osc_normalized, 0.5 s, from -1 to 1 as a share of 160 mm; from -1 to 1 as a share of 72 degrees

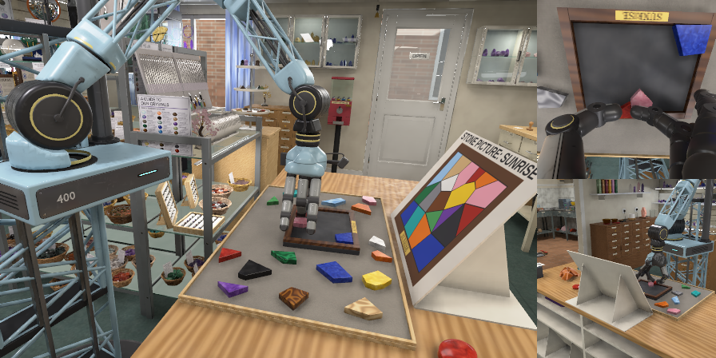R 513 343 47, 2 -2 -100, 27 -96 3, 12, tips 0 -19 158, 30 113 166, 0 16 161, -30 118 163. Camera 797 -408 383, -44 85 -30, 88 47 4

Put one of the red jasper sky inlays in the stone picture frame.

[-0.001, -0.011, -0.054, 0.001, -0.004, -0.004, 1.00, 0.000, 0.000, 0.000, 0.000, 0.000, 0.000, 0.000, 0.000, 0.000, 0.000, 0.000, 0.000]
